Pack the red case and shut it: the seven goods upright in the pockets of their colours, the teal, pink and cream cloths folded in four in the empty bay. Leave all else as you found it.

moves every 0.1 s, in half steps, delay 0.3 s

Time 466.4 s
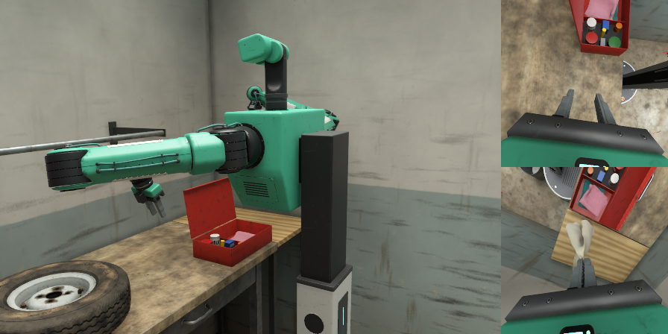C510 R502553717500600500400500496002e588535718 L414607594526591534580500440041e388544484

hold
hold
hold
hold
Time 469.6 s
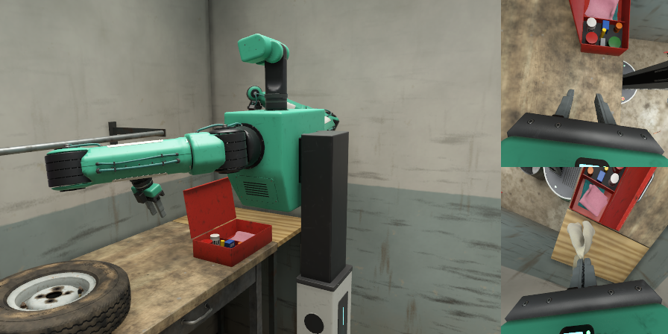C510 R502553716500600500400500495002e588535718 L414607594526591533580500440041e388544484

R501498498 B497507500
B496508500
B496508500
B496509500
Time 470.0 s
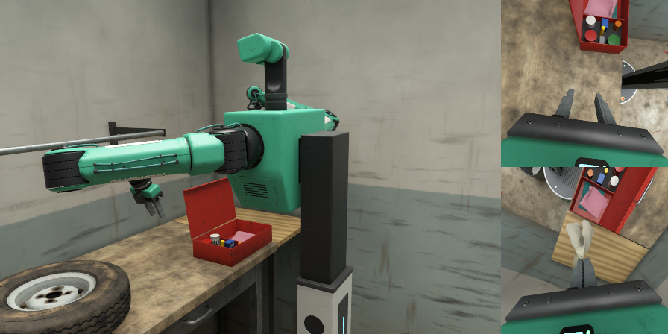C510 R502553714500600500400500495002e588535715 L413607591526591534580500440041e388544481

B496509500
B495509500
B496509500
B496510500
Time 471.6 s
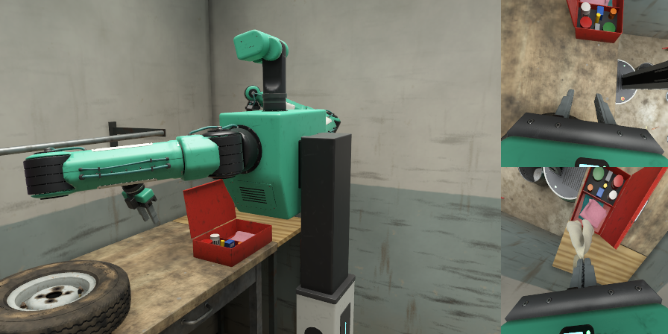C510 R500553699500600500400500495002e585535700 L411607576526591534580500440041e386544466

hold
hold
B500501500
B500502500
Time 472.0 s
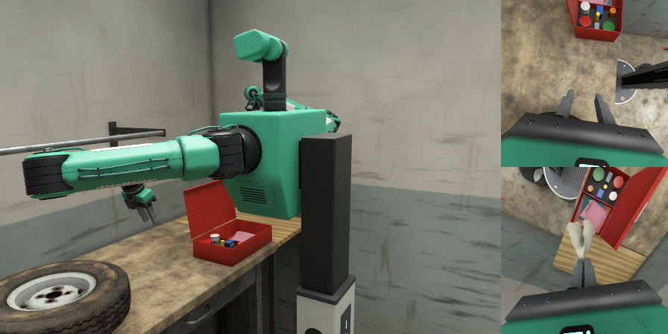C510 R500553698500600500400500496002e586535699 L411607575526591534580500439041e386544465

B499502500
B499502500
B499502500
B499502500
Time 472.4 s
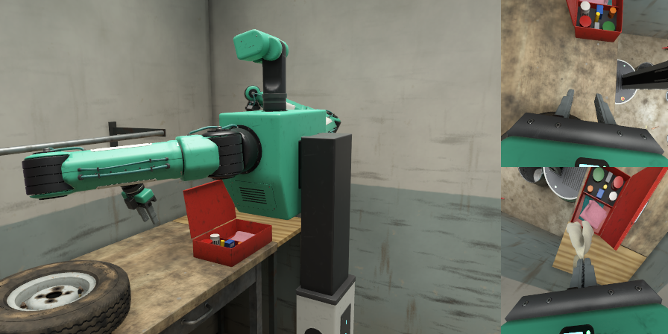C510 R500553697500600500400500496002e585535699 L411607575526591533580500439041e386544465

B498503500
B498503500
B499503500
B499504500
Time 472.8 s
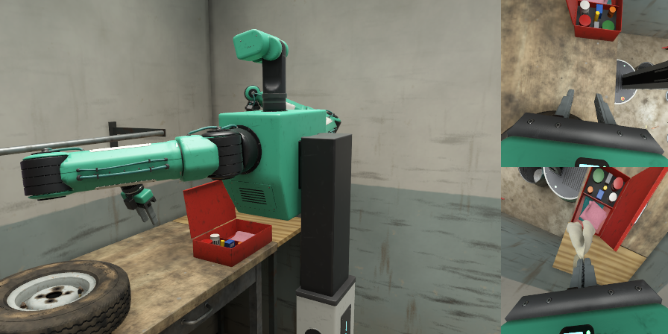C510 R500553696500600500400500496002e585535698 L411607574526591534580500439041e385544464

B498504500
B498504500
B498504500
B498505500
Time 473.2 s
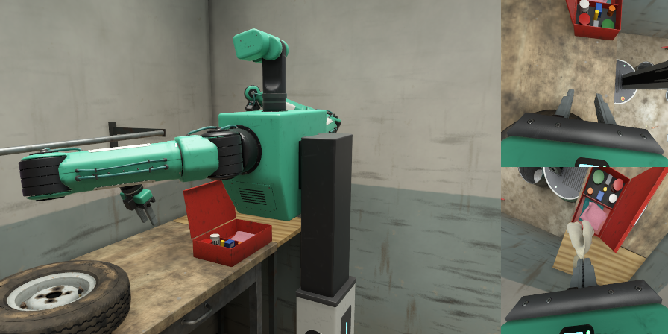C510 R500553695500600500400500496002e585535696 L411607573526591534580500439041e385544462

B498504500
B498504500
B498505500
B498505500
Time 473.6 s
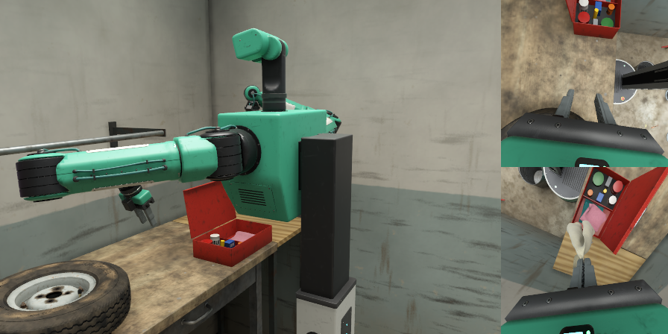C510 R499553693500600500400500495002e585535694 L410607570526591534580500439041e385544460

B498505500
B497505500
B497505500
B498505500
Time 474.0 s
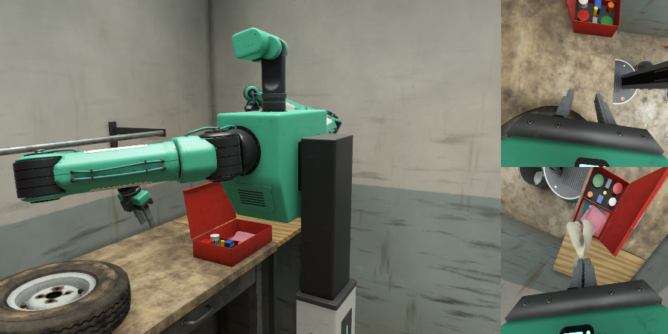C510 R499553691500600500400500496002e584535692 L410607568526591534580500439041e385544458

B498505500
B498505500
B498504500
B498504500
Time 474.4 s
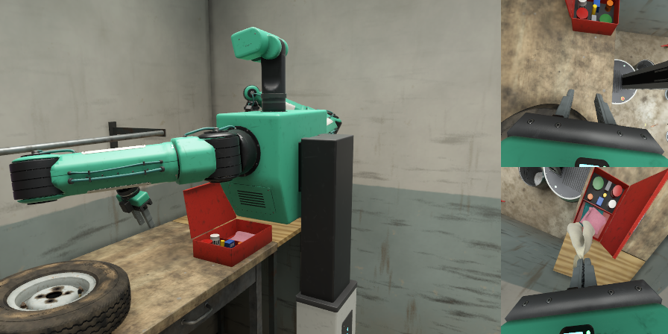C510 R499553688500600500400500495002e584535689 L410607566526591534580500439041e384544456

B497505500
B498505500
B498504500
B498504500
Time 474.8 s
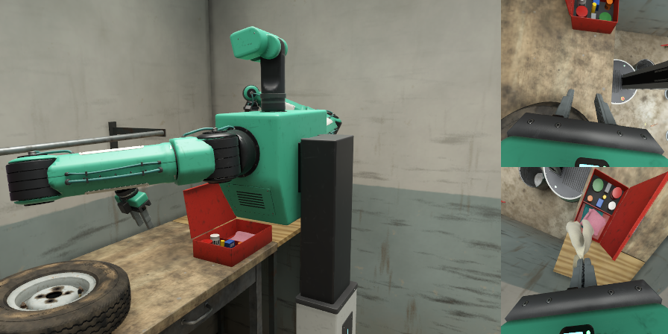C510 R498553686500600500400500495002e584535687 L409607564526591534580500439041e384544454

B498504500
B499504500
B499503500
B498503500
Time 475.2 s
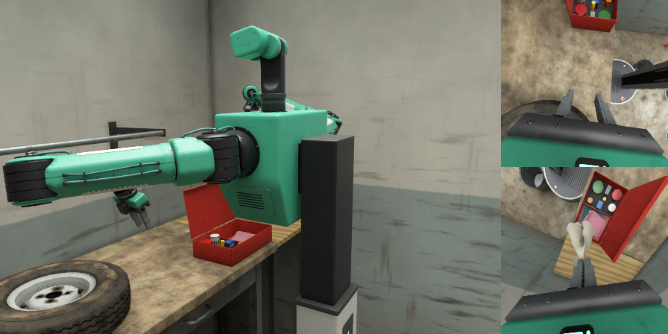C510 R498553684500600500400500495002e584535685 L409607561526591534580500440041e384544451

B498503500
B499503500
hold
B499502500
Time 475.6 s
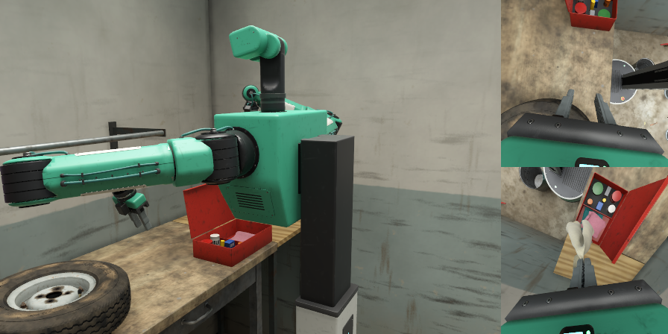C510 R498553682500600500400500496002e583535683 L409607560526591534580500439041e384544450

hold
B499502500
hold
hold
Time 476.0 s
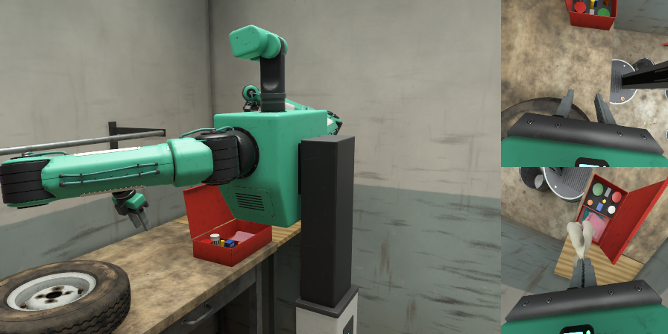C510 R498553681500600500400500495002e583535682 L409607559526591534580500440041e383544449

hold
B499503500
B495510500
B492515500
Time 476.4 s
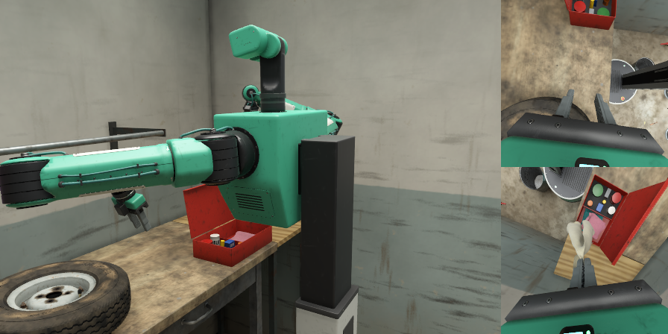C510 R498553680500600500400500496002e583535682 L409607558526591534580500439041e383544448

B494513500
hold
hold
hold
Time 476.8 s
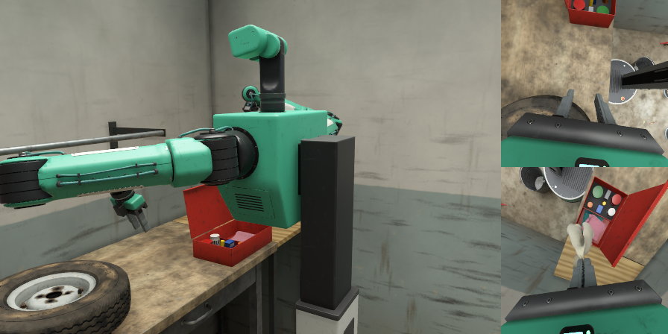C510 R497554677500600499400500496002e583535678 L409607555526591533580500439041e383544444

hold
hold
hold
hold
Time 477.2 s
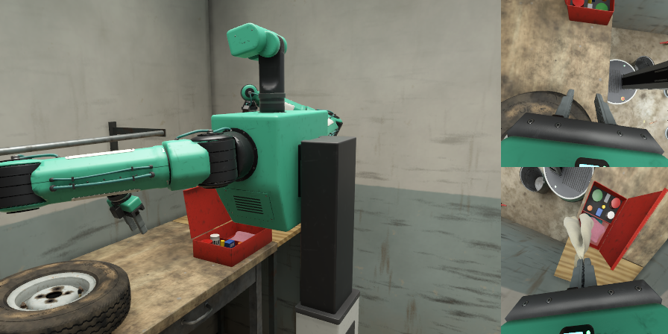C510 R496553675501600500400501495002e582535676 L408607552526591534580500440041e383544442

hold
hold
hold
hold
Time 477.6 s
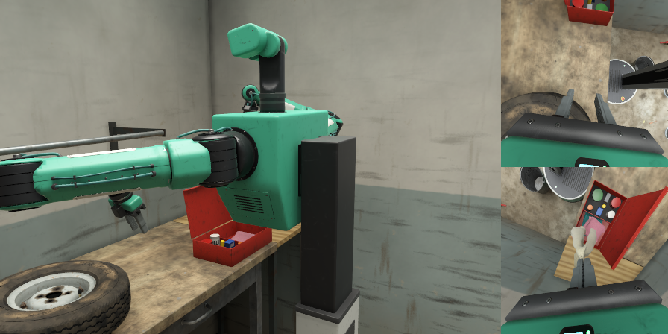C510 R497553675500600500400500496002e583535676 L408607553526591534580500439041e383544442

hold
hold
hold
hold
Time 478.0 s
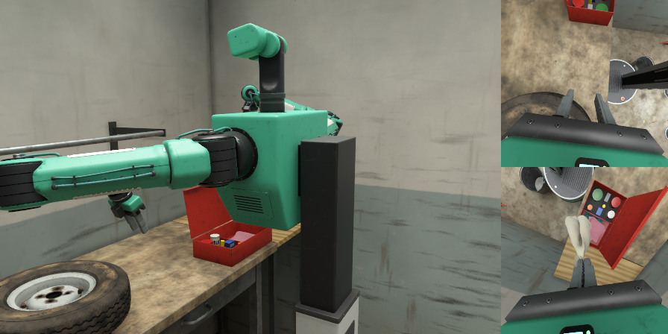C510 R497553675500600500400500495002e582535676 L408607553526591533580500440041e383544443

hold
hold
hold
hold
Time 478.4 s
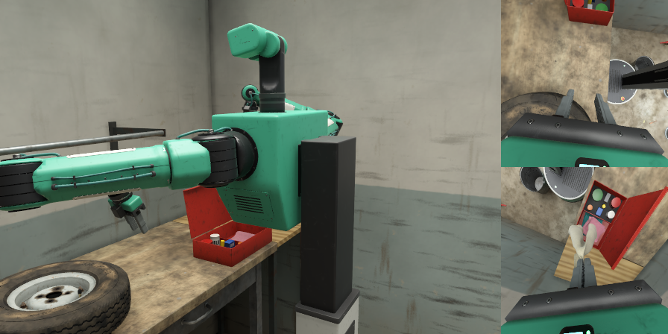C510 R497553675500600500400500495002e582535676 L408607553526591534580500439041e383544443

hold
hold
hold
hold
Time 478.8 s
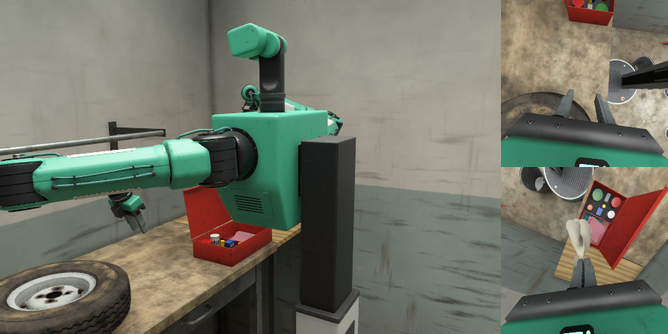C510 R497553675500600500400500495002e582535676 L408607553526591534580500440041e383544443

hold
hold
hold
hold
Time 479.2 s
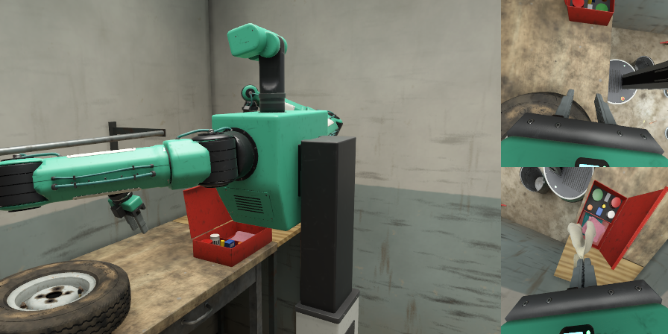C510 R497553675500600500400500495002e582535676 L408607553526591534580500440041e383544443

hold
hold
hold
hold
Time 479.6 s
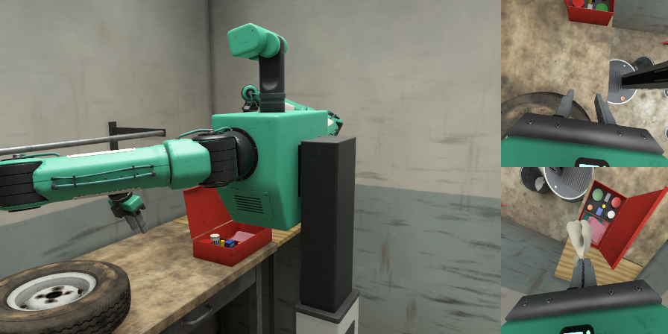C510 R497553675500600500400500495002e582535676 L408607553526591534580500440041e383544443

hold
hold
hold
hold
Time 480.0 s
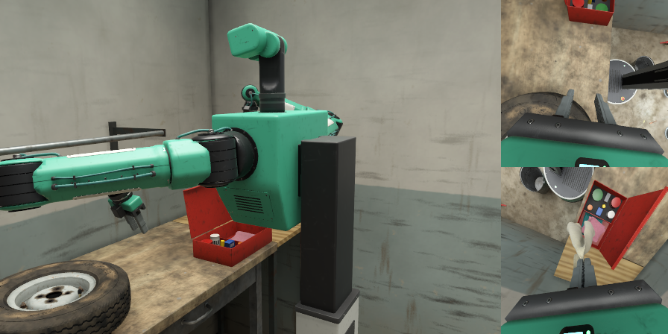C510 R497553675500600500400500495002e582535676 L408607553526591534580500440041e383544443

hold
hold
hold
hold
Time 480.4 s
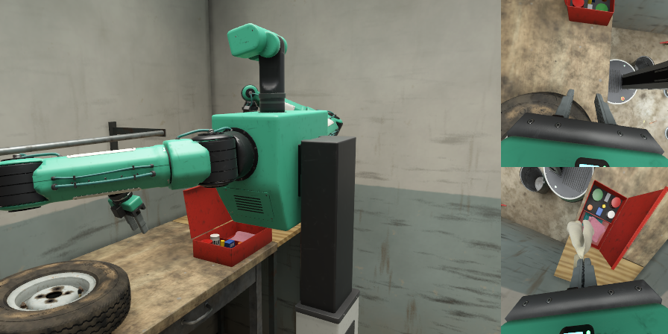C510 R497553675500600500400500495002e582535676 L408607553526591534580500440041e383544443

hold
hold
hold
hold
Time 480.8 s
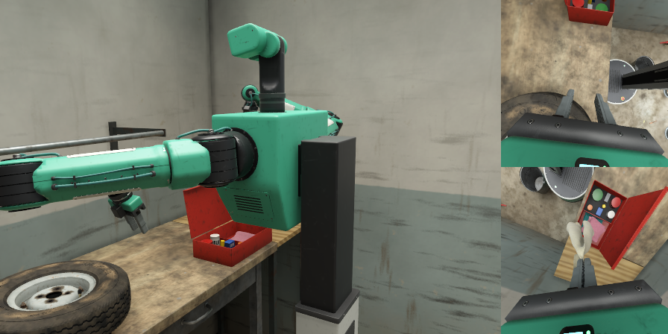C510 R497553675500600500400500495002e582535676 L408607553526591534580500440041e383544443

hold
hold
hold
hold
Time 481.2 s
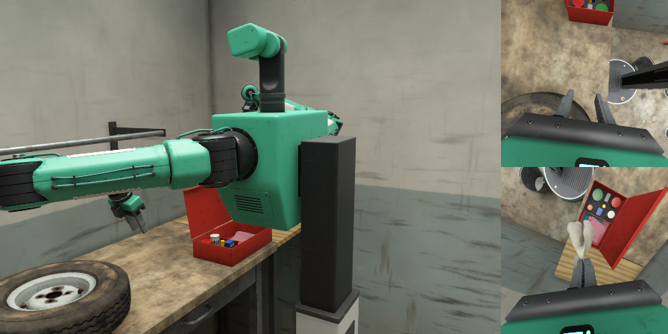C510 R497553675500600500400500495002e582535676 L408607553526591534580500440041e383544443

hold
hold
hold
hold
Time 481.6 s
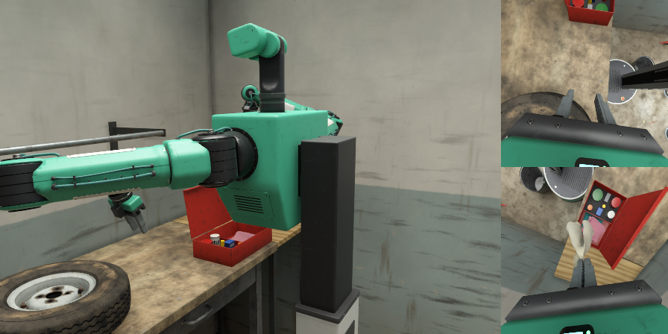C510 R497553675500600500400500495002e582535676 L408607553526591534580500440041e383544443

hold
hold
hold
hold
